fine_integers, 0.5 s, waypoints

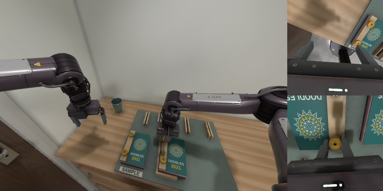R 455 -168 102, 0 0 -100, 27 96 0, 31. L 481 199 263, 0 0 -100, 0 -100 0, 110. Base. Camera 143 -9 659, 80 -9 -60, -11 -99 0
45502,-16836,10171,4343,31100,-54,3070,48110,19899,26332,-31399,6,33,11000,0,0,0

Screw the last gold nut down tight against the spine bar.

45527,-16823,10200,4366,31105,-53,4559,48119,19887,26323,-31393,4,34,11000,-20,-7,2
